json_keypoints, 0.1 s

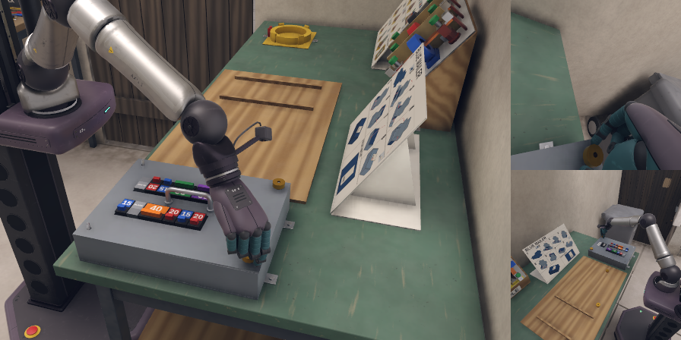R 682 -343 90, 0 1 -100, 76 -65 0, 17, tips 16 25 124, 16 68 126, 7 45 70, -10 41 62, -22 41 56. Base. Camera 844 -919 672, -21 80 -56, 96 26 1
{"arm": {"points": [682.1, -343.9, 210.2, 667.8, -331.2, 90.3, 696.1, -355.1, 90.1], "thumb": [16.1, 24.7, 124.4], "index": [15.5, 68.1, 125.8], "middle": [6.9, 45.4, 69.8], "ring": [-10.2, 41.5, 61.5], "little": [-21.6, 40.7, 55.9]}, "base": [0.0, 0.0, 0.000]}

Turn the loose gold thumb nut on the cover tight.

{"arm": {"points": [682.1, -344.4, 210.2, 669.9, -333.5, 90.3, 693.9, -353.9, 90.1], "thumb": [0.6, 29.9, 124.4], "index": [28.9, 63.0, 125.7], "middle": [6.9, 45.4, 69.9], "ring": [-10.2, 41.4, 61.1], "little": [-21.6, 40.8, 55.5]}, "base": [0.0, 0.1, 0.000]}
